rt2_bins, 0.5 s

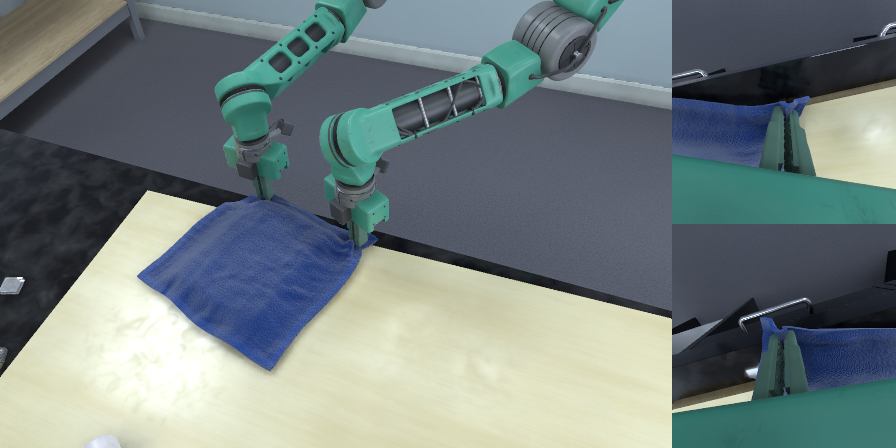R 444 -247 179, 0 0 -100, -13 99 0, 5. L 461 -18 195, 0 0 -100, 28 96 0, 4. Base. Camera 1013 358 993, -53 -41 -74, -55 84 -7

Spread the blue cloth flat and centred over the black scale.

0 127 126 128 128 128 128 167 128 131 128 128 128 128 168 128 128 128
